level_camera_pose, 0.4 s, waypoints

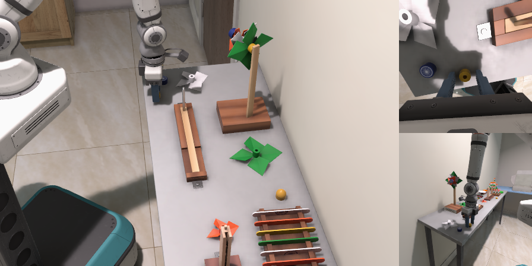R -128 1018 1202, 0 100 0, 1 0 -100, 41. Base. Camera 1037, 0 70 71, 100 0 0
R468754550500600500501500400041 B500500500

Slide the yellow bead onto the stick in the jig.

R468755550501600501501501400021
